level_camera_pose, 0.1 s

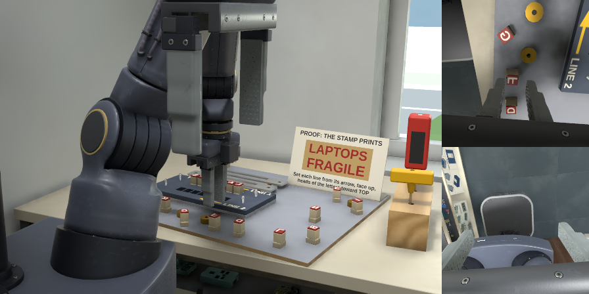R 2 89 447, 0 100 0, -43 0 -90, 110. L -10 354 1039, 0 100 1, 56 -1 83, 27. Base. Camera 427, 0 24 97, 100 -1 0
R501522362500600500457500410110 L497588510500600501556499583027 B500500500

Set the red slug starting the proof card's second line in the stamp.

L498589508500600500556500583027
